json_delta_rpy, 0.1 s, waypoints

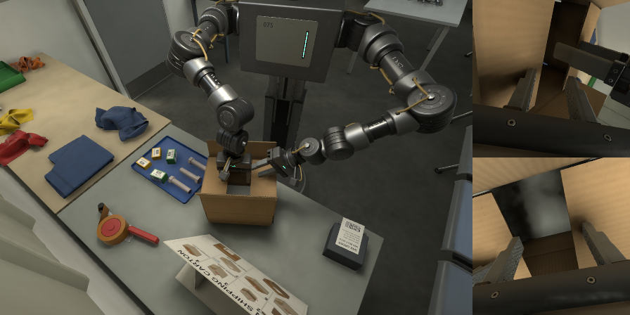R 578 -47 216, 0 0 -100, 22 -98 0, 80. L 530 20 227, 19 -80 -57, 12 -56 82, 40. Base. Camera 1032 146 941, -58 -24 -78, -33 94 -4

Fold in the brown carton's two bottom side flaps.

{"right": {"position": {"x": -4.5, "y": 20.2, "z": -5.0}, "rotation": {"roll": 0.3, "pitch": -0.1, "yaw": 0.2}, "grip": 1.00}, "left": {"position": {"x": -0.5, "y": -0.4, "z": -1.5}, "rotation": {"roll": 0.5, "pitch": 0.6, "yaw": -0.2}}, "base": {"forward": 0.0, "left": 0.0, "turn_left": 0.1}}
